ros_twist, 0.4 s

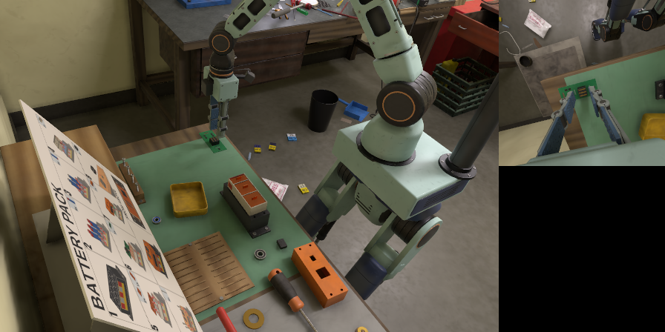R 305 -375 60, 1 0 -100, 1 100 0, 34. Base. Camera 790 469 795, -44 -60 -67, -85 51 11

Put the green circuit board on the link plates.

twist: {linear: {x: 0.001, y: -0.004, z: -0.009}, angular: {x: 0.00, y: 0.00, z: 0.01}}
gripper: {position: 0.034}
cmd_vel: {linear: {x: 0.000, y: 0.000}, angular: {z: 0.000}}
